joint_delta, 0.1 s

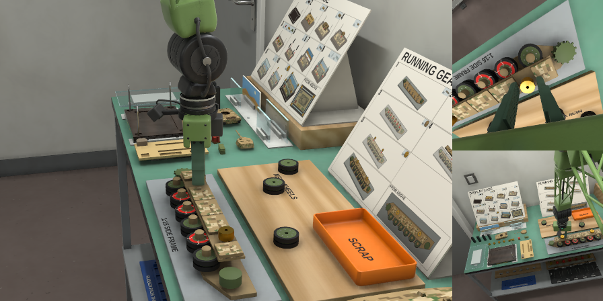R joints -4 60 110 -1 10 20, 805 53 59, 0 0 -100, 26 96 0, 34. Torso joints 858. Base. Camera 559 -1020 580, 25 89 -39, 96 -27 0

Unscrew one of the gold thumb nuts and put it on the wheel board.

R500500500500501695500 B500500500
